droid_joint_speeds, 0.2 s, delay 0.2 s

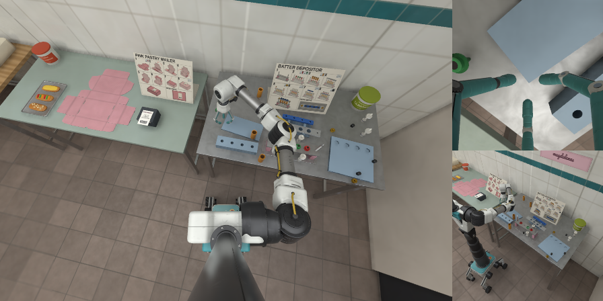R joints 73 12 -72 57 -112 92 40, 634 14 94, 0 0 -100, -100 -5 0, 37, tips 0 -25 200, 22 13 199, -21 12 200. Torso joints 446. Base. Head 0 69. Camera 37 -3 1095, 36 0 -93, 0 -100 0

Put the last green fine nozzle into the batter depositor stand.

[0.00, -0.01, -0.01, 0.01, -0.01, 0.01, 0.02, 0.79, 0.000, 0.000, 0.000, 0.000, 0.000, 0.000, 0.000, 0.000, 0.000, 0.000, 0.190, -0.164, 0.34, 0.00, 0.00]
